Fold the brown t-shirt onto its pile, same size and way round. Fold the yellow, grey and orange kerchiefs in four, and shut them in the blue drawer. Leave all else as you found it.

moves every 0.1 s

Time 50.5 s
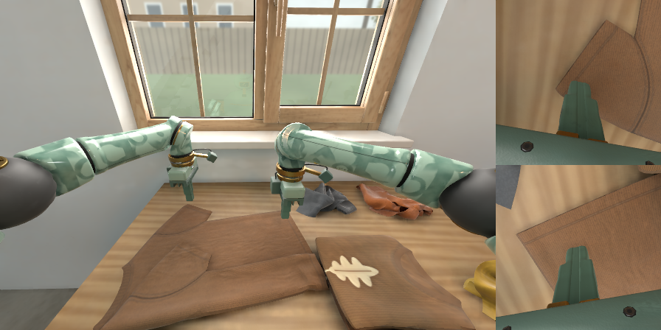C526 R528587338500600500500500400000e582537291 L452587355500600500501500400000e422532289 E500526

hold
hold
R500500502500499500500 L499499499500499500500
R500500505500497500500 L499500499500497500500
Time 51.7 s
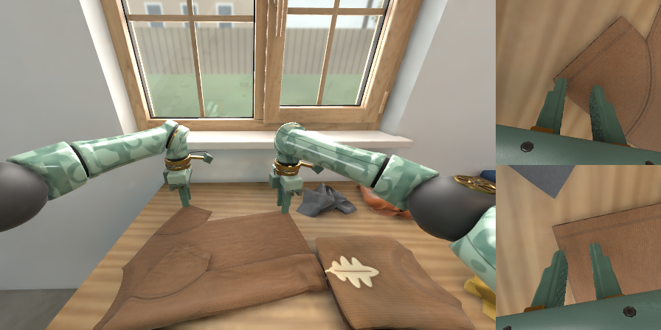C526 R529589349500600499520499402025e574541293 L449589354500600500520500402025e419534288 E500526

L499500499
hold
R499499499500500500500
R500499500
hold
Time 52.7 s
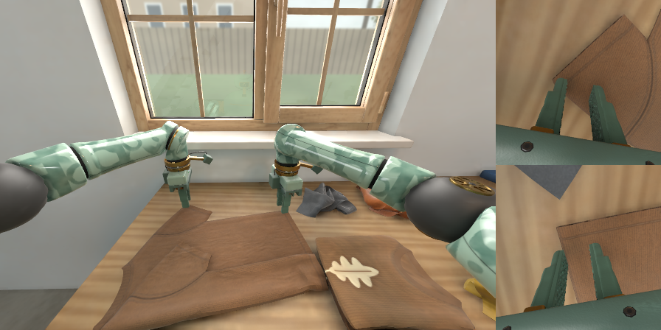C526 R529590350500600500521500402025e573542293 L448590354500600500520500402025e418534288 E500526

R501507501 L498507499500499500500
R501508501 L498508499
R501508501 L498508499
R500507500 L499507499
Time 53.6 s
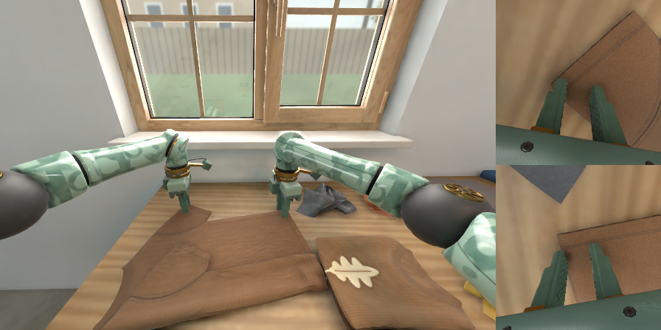C526 R530595351500600500521500402025e573545294 L447595354500600500521500402025e417537288 E500526

R500500499
R500501499 L500500499
R501502500 L500502499
R500502500 L500503499
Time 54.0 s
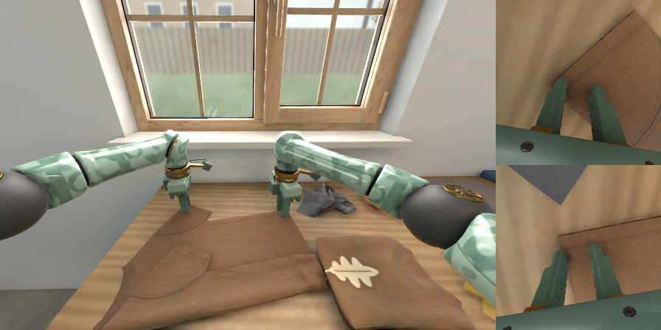C526 R530596351500600500521500402025e573545294 L447596354500600500521500402025e417537288 E500526

R500502499 L500503499
R500502499 L500502499
R500503499 L500502499
R500503500 L500503500
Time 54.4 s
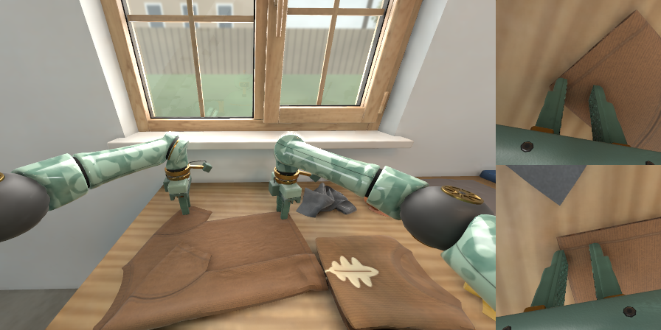C526 R530597351500600500521500402025e573546294 L447597354500600500521500402025e417538289 E500526

R500503500 L500504500
L500503499499500500500
hold
hold
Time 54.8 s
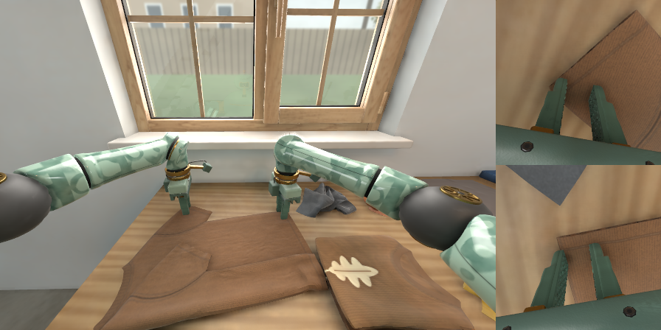C526 R530597351500600500521500402025e572546294 L447597354500600500521500402025e417538289 E500526

R500503499500500500496 L500503499500500500495
hold
R501502498501500500495 L500503498499500500493
R501502498 L500503497
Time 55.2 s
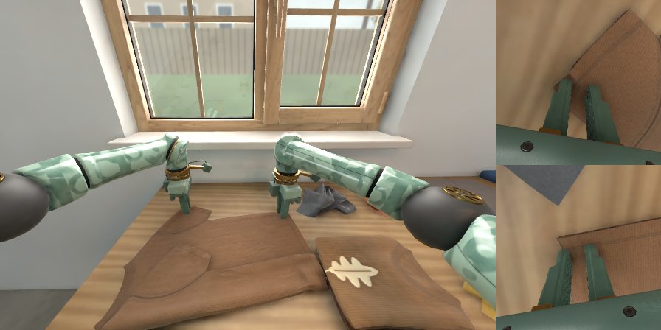C526 R530597350500600501521500402016e573546294 L447597354500600500521500402017e417538289 E500526

R501503497500500500497 L500503497499500500496
L500503496
R501502497500500500493 L500503496500500500494
R501502495500500500493 L501503494500500500494
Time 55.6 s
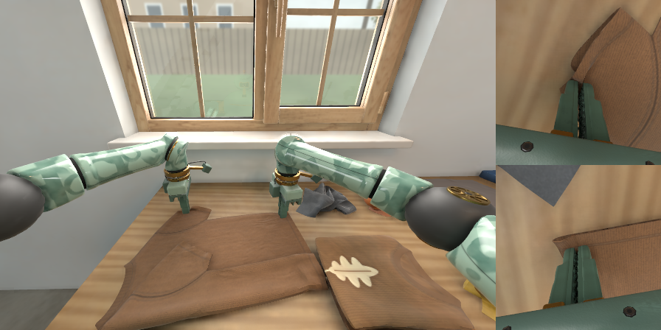C526 R530597349500600501521501402002e575546294 L447597352500600500521500402004e415538288 E500526

R502503494500500500495 L501503493499500500495
R501502495
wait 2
R501503499
hold
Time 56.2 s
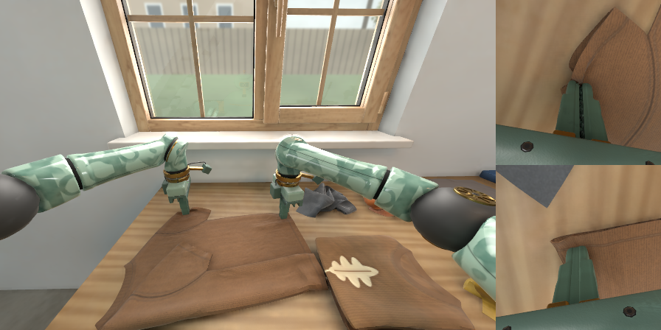C526 R530597348500600501521501402000e577546293 L448597351500600500521500402001e414538288 E500526

hold
R500500500
R501499499
R501498499
R500496499499500500528
R499494498
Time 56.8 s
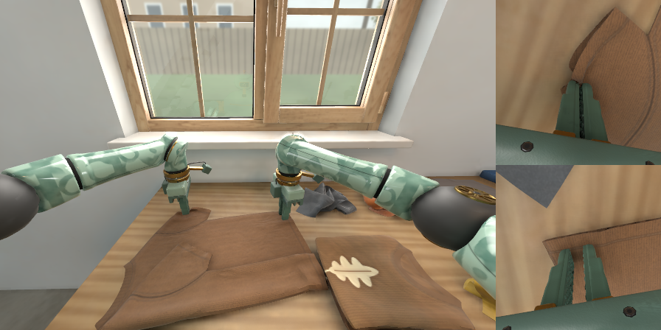C526 R530596347500600500521500402026e576545293 L448597351500600500521500402001e414538288 E500526

R498495497500500500523
R499498497
R499501499
R500503499
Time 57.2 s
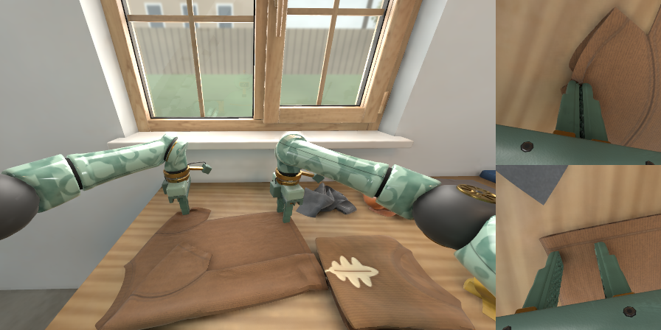C526 R530595347500600500521500402035e577545293 L448597351500600500521500402001e414538288 E500526

R500503499
R500502500
hold
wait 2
R500501499
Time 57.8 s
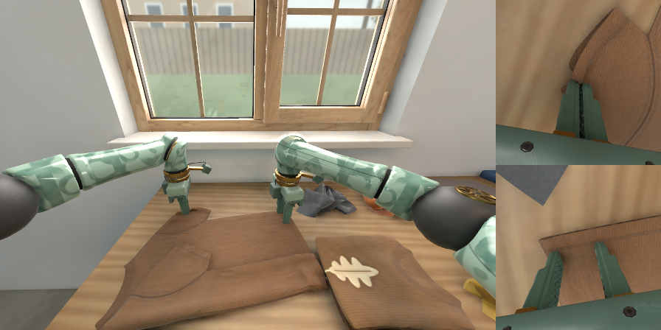C526 R530596347500600500521500402035e577545293 L448597351500600500521500402001e414538288 E500526

R500502499
R500503500
R500503500
R500504500
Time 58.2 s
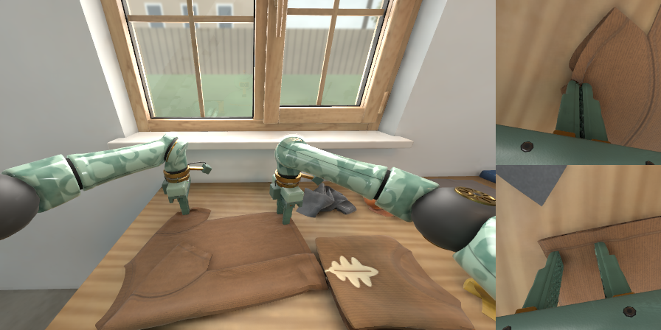C526 R530597347500600500521500402035e577546293 L448597351500600500521500402001e414538288 E500526

hold
hold
hold
R500503500
hold
R500503500500500500494
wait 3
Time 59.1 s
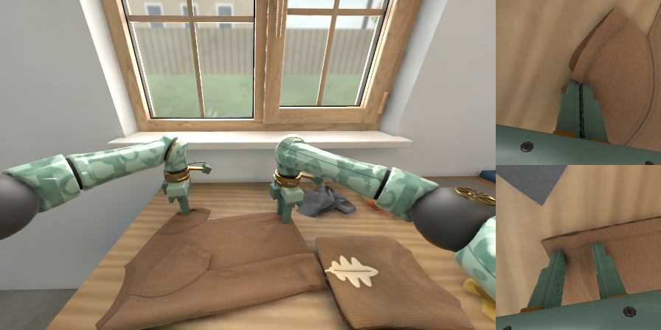C526 R530597347500600500521500402029e577546293 L448597351500600500521500402001e414538288 E500526

R500503500500501500495
hold
hold
L500503499
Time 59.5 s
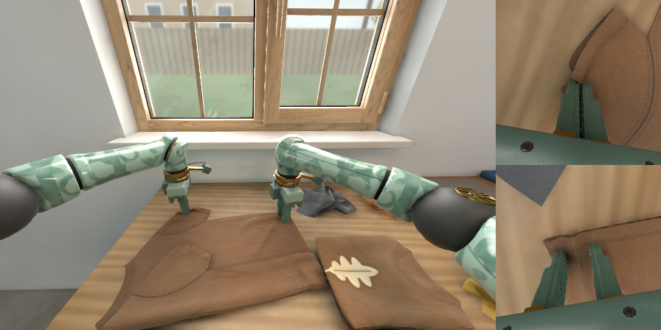C526 R530597347500600500520500402025e577546293 L448597351500600500521500402001e414538288 E500526

R500504500500500500493
hold
R500503500
hold
R500503500500499500494
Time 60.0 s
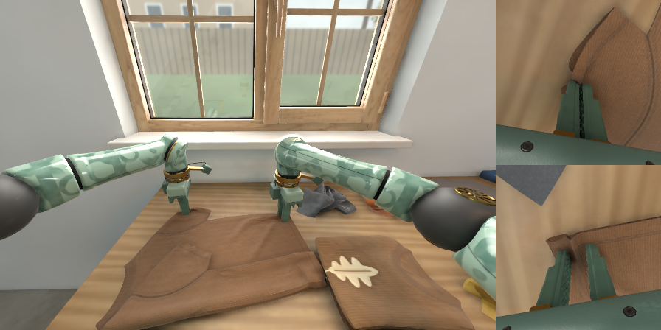C526 R530597347500600500520500402012e577546293 L448597351500600500521500402001e414538288 E500526

hold
hold
hold
R500504500500501499494
R500504500500501499494
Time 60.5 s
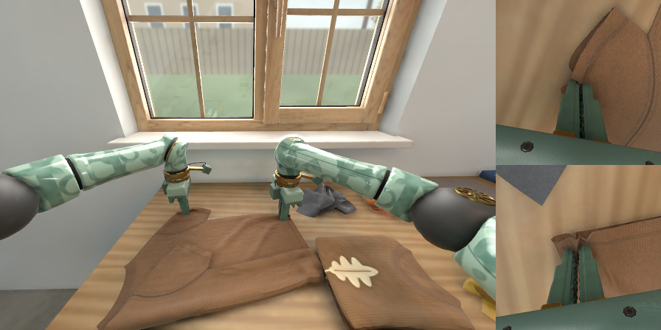C526 R530597347500600500521500402005e577546293 L448597351500600500521500402001e414538288 E500526

R500503499500500500500
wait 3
R500504500
hold
hold
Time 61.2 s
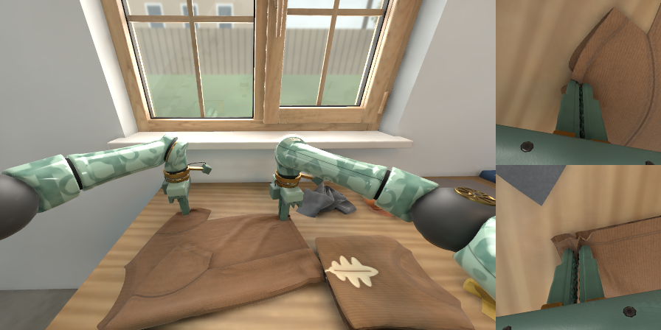C526 R530597347500600500521500402005e577546293 L448597351500600500521500402001e414538288 E500526

R500503500
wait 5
R500504500
hold
hold
R500503500
hold
hold
hold
hold
R500504500
hold
R500503500
hold
hold
hold
R500504500
hold
R500503500
hold
hold
hold
R500504500
hold
R500503500
hold
hold
hold
hold
R500504500
hold
hold
R500503500
hold
hold
hold
hold
R500504500
hold
hold
hold
R500502499 L500500498
R500501499 L501496497
R500499499 L501491495
R501496498 L501486493
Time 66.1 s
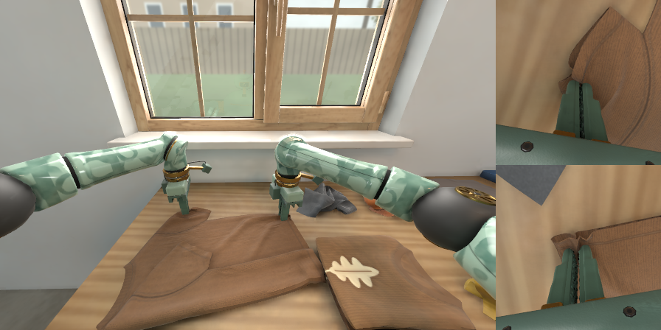C526 R530596346500600500521500402005e577546293 L448595350500600499521499402001e413537287 E500526

R501494498 L501483492501501500500
R500493498 L502483490
R500494498501500500500 L502482489501500501500
R501494498503500500500 L502483488502500501500
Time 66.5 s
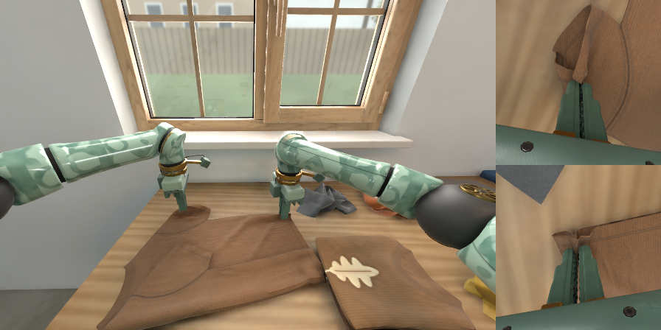C526 R530594346500600500521500402005e578544293 L449588346500600501521501402001e410532285 E500526

R501495498504500501500 L503483488504500501500
R500495498504500501500 L502484486504500501500
R500496498504500501500 L503485486504500501500
R500496497505500501500 L503486485505500501500
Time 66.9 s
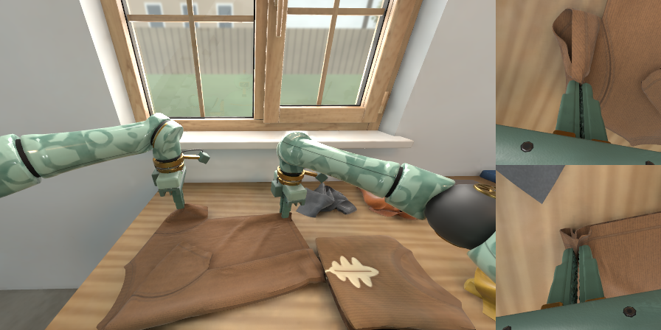C526 R530592345499600506521506402004e581544292 L450582341498600507521507402001e405528282 E500526

R501496497505500501500 L503487484505500501500
R501496497505500501500 L503488483505500501500
R500497497506500502500 L503489483505500501500
R500498496506500502500 L503490482505500501500
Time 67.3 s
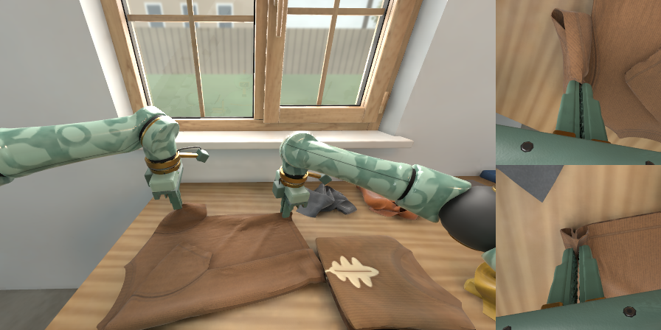C526 R530591344497599514520514403004e586544291 L451577334497599515521515403001e400525278 E500526

R501498496505500501500 L503491482505500501500
R501497497505500501500 L503492482505500501500
R501498497506500501500 L504495481505500501500
R501499497506500501500 L504498481506500501500
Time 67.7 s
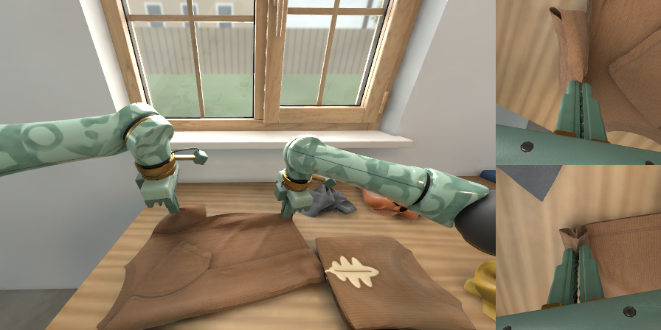C526 R531590343496597522520523405004e590545289 L453574327495597523520523405001e396524274 E500526

R500500496506499501500 L503501482506500501500
R500500497505500502500 L503504482505500501500
R501501497505500502500 L503507482505500501500
R501501497506500501500 L504509482505500502500
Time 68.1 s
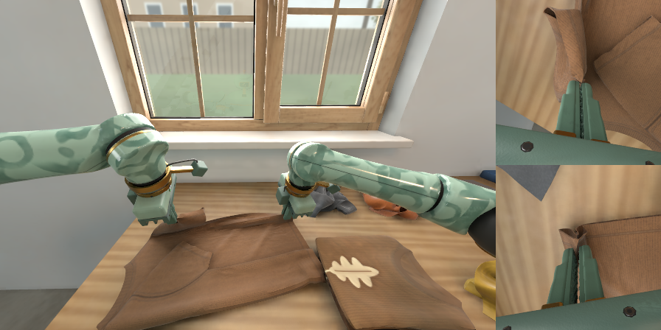C526 R531590342493595530520531407004e594546287 L455575319494595531520531407001e393524272 E500526

R501502497506500501500 L503510483505500502500
R500502497506500501500 L503511483505500501500
R501502497505500501500 L503512484506500501500
R500502497505500502500 L503512485506500501500
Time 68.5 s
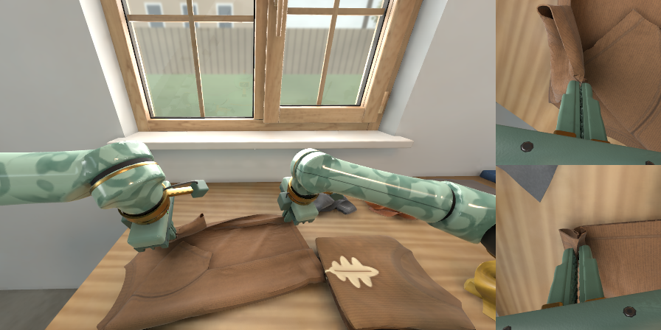C526 R531591341492592538519539410004e597548286 L456580312492592538519539410001e392526271 E500526

R500503498505500502500 L502513487505500501500
R500503498505500501500 L502514488504500501500
R500503498505500501500 L502515488505500501500
R501503499505500501500 L502516489505500501500
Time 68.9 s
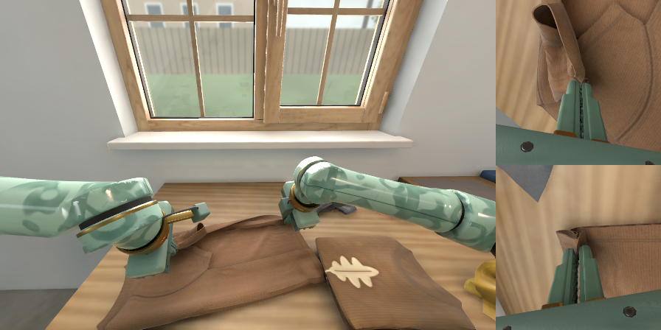C526 R531593340490589544519545413004e600550284 L457586307491589545518546413001e392528272 E500526

R501503499505500501500 L502515491505500501500
R500504499504500501500 L502515492504500501500
R500503499503500501500 L501511494503500501500
R500501499502500500500 L500507496
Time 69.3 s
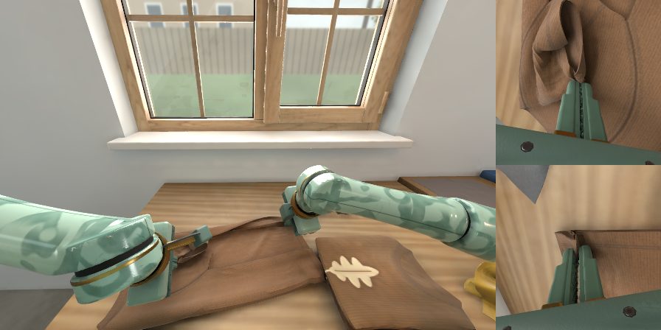C526 R531594340489586550518551416004e602553283 L458592304489586550518551416001e393530274 E500526

R500500499 L500503498
R500500500501500500500 L500501499
hold
L500500499501500500500
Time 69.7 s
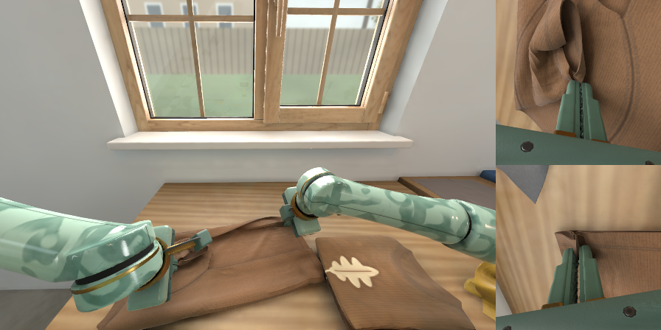C526 R531595340489585551518552416004e602553283 L458593304489586550518552416001e394530275 E500526

hold
hold
L500499500
hold
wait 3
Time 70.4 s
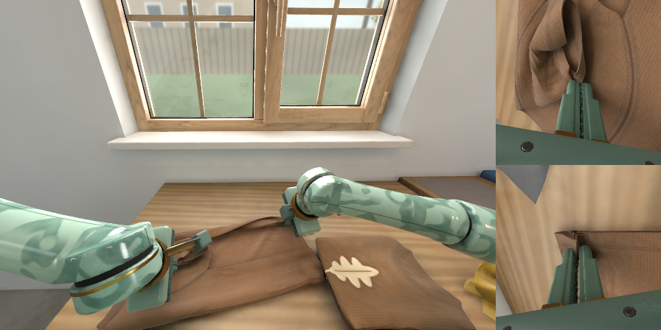C526 R531595340489586551518552416004e602553283 L458593304489585551518552417001e394530275 E500526

R500499499 L500499498499500500500
R500498498 L501498495497500500500
R501497497 L502496493495500499500
R501497496 L502496491494500499500
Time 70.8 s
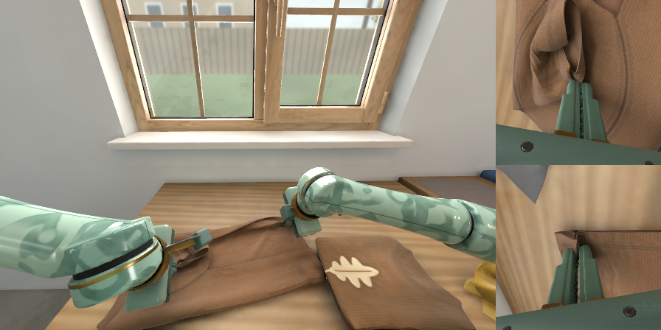C526 R531594340489586551518552416004e602553283 L458592302490588547518548414001e393530274 E500526

R501497495 L502497489492500499500
R501498494 L502498487491500498500
R501499494 L503499486491500498500
R501500494 L503500486491500498500
